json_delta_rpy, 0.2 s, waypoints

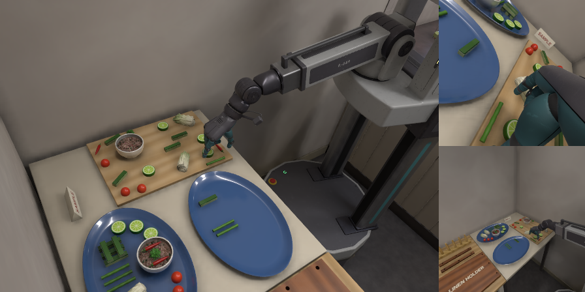R 647 122 70, -3 -1 -100, 95 30 -4, 55, tips 15 -3 122, 15 97 120, 7 36 86, -8 31 78, -18 32 70. Base. Camera 922 887 879, -25 -67 -70, -96 26 9

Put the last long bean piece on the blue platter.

{"arm": {"position": {"x": 0.3, "y": 0.9, "z": -12.9}, "thumb": {"thumb_x": -0.1, "thumb_y": -0.2, "thumb_z": 0.0}, "index": {"index_x": 0.0, "index_y": 0.6, "index_z": 0.4}, "middle": {"middle_x": 0.0, "middle_y": -0.1, "middle_z": -0.1}, "ring": {"ring_x": 0.0, "ring_y": -0.4, "ring_z": -1.1}, "little": {"little_x": 0.3, "little_y": 0.2, "little_z": 0.6}}}
